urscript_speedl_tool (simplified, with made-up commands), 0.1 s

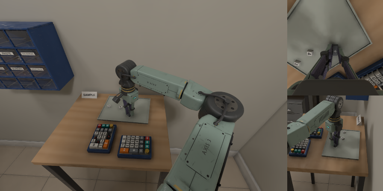R -71 480 465, 0 100 0, 70 0 -72, 16. Base. Camera 510, 0 62 78, 100 0 0

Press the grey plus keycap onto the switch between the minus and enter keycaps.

speedl(in_tool([0.000, 0.000, 0.000, 0.00, 0.00, 0.00]), a=5)
rq_move(232)
set_base([0.000, 0.000, 0.00])
